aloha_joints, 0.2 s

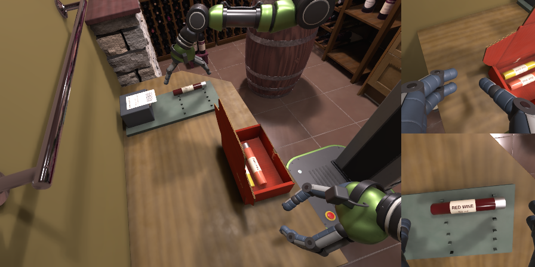R joints 21 26 69 11 -57 155, 664 -432 906, 0 -8 -100, -100 1 0, 126, tips 0 -91 135, 12 89 137, -12 89 137. L joints 15 7 101 56 -102 44, 602 201 991, 64 -30 -71, -48 -88 -6, 32, tips 0 25 146, 12 -24 147, -12 -24 146. Torso joints 710. Base. Camera 750 266 1410, -8 -61 -78, -95 28 -12
[0.260, 0.130, 1.755, 0.979, -1.775, 0.763, 0.25, 0.000, 0.025, 0.146, 0.012, -0.024, 0.147, -0.012, -0.024, 0.146, 0.359, 0.462, 1.211, 0.197, -0.992, 2.710, 1.00, 0.000, -0.091, 0.135, 0.012, 0.089, 0.137, -0.012, 0.089, 0.137, 0.710, 0.000, 0.000, 0.000]

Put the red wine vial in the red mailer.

[0.259, 0.130, 1.756, 0.978, -1.775, 0.764, 0.25, 0.000, 0.025, 0.146, 0.012, -0.024, 0.147, -0.012, -0.024, 0.146, 0.359, 0.469, 1.110, 0.211, -0.900, 2.685, 1.00, 0.000, -0.092, 0.135, 0.012, 0.090, 0.136, -0.012, 0.091, 0.136, 0.710, 0.000, 0.000, 0.000]
